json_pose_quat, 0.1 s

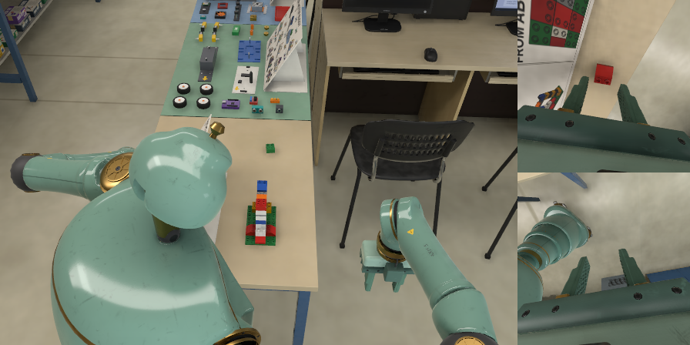R 424 -143 347, 0 -1 -100, 84 -54 1, 47. L 102 569 64, 0 1 -100, -91 41 1, 47. Base. Camera -77 -487 1213, 36 62 -70, 87 -50 0
{"right": {"position": [0.424, -0.143, 0.347], "rotation": [0.006, 0.876, 0.481, -0.003], "gripper": 0.047}, "left": {"position": [0.102, 0.569, 0.064], "rotation": [0.001, -0.544, 0.839, 0.004], "gripper": 0.047}, "base": [0.000, 0.000, 0.000]}

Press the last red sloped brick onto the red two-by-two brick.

{"right": {"position": [0.424, -0.144, 0.347]}, "left": {"position": [0.100, 0.570, 0.049], "rotation": [0.004, -0.562, 0.827, 0.005]}}
